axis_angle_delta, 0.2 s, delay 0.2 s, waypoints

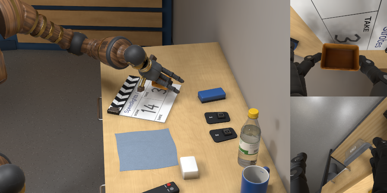R 699 -236 95, 0 0 -100, 0 100 0, 126, tips 0 -75 145, 23 74 147, 0 74 147, -23 74 147. L 474 618 66, 1 62 -78, -99 -8 -7, 67, tips 0 47 145, 23 -88 140, 0 -39 147, -23 -87 141. Camera 1464 -640 1122, -53 62 -58, 77 64 -2

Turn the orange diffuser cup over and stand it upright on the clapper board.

right position: 0.1 -0.1 0.0
left position: 1.0 -0.7 1.4; rotation: -0.99 -0.12 0.02 18.1; gripper: 5.2; thumb: 0.0 -0.7 0.0; index: 0.0 0.4 0.3; middle: 0.0 1.0 -0.1; ring: 0.0 0.8 0.4
